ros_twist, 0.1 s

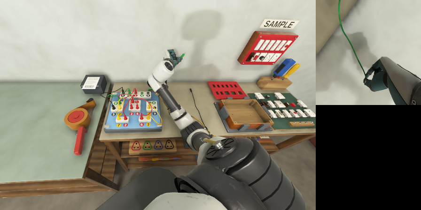R 515 -555 232, -4 -100 -4, 98 -3 -18, 0, tips 15 38 124, 17 54 125, 6 44 68, -10 41 61, -21 40 54. Base. Head -38 46. Camera 95 -54 578, 48 -42 -77, -61 -79 5

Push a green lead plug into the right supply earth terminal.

twist: {linear: {x: -0.074, y: 0.060, z: 0.194}, angular: {x: -0.77, y: 0.58, z: -0.04}}
gripper: {position: 0.000}
thumb: {thumb_x: 0.000, thumb_y: 0.000, thumb_z: 0.000}
index: {index_x: 0.000, index_y: 0.000, index_z: 0.000}
middle: {middle_x: 0.000, middle_y: 0.000, middle_z: 0.000}
ring: {ring_x: 0.000, ring_y: 0.000, ring_z: 0.000}
little: {little_x: 0.000, little_y: 0.000, little_z: 0.000}
cmd_vel: {linear: {x: 0.000, y: 0.000}, angular: {z: 0.00}}
head: {pan: 0.00, tilt: 0.00}
